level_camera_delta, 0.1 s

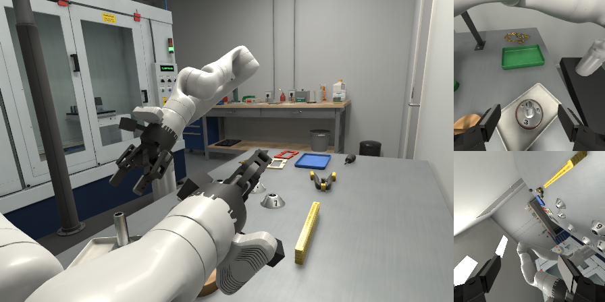R 19 156 406, 36 1 93, -58 78 22, 85. L -224 198 535, -48 65 -60, -78 1 63, 85. Camera 365, -1 25 97, 100 5 0

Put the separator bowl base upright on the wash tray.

done
